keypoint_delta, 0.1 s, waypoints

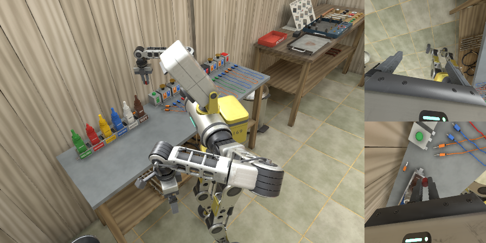R -315 837 1391, 1 100 0, 100 -1 -8, 14. L -107 734 470, 0 100 0, -29 0 96, 110. Base. Camera 1095, -6 65 76, 100 9 0

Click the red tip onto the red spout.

R501500501514499499485500501 L499500500500500501500500501 B500500572
